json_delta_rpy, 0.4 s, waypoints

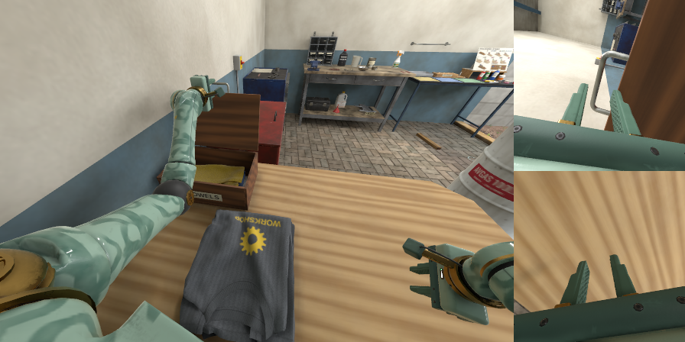R 420 -245 946, 32 2 -95, 95 0 32, 30. L 743 495 1208, 97 23 0, 0 0 -100, 33. Base. Head 24 40. Camera 142 35 1389, 70 31 -64, 41 -91 0

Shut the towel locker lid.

{"right": {"position": {"x": -0.4, "y": -0.2, "z": 0.1}}, "left": {"position": {"x": 48.2, "y": 12.3, "z": 1.4}, "rotation": {"roll": 0.0, "pitch": 0.2, "yaw": 0.4}}, "base": {"forward": 0.2, "left": 0.2, "turn_left": 0.0}, "head": {"pan": -0.1, "tilt": 0.0}}
